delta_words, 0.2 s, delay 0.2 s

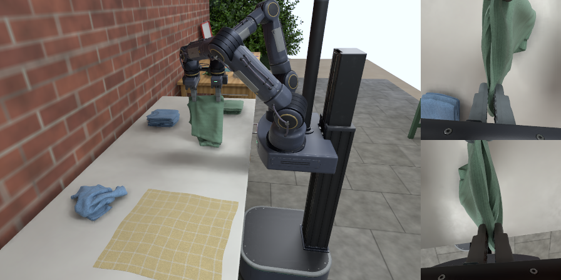R 28 419 1249, 3 99 11, 17 -12 98, 8. L -88 421 1268, 3 98 19, -18 19 -96, 8. Base. Camera 1457, -1 46 89, 100 3 0

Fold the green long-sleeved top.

R right 22 away 36 tipaway 4 tipright 1 close 8 L right 23 away 36 tipaway 3 tipright 1 close 7 B500500500
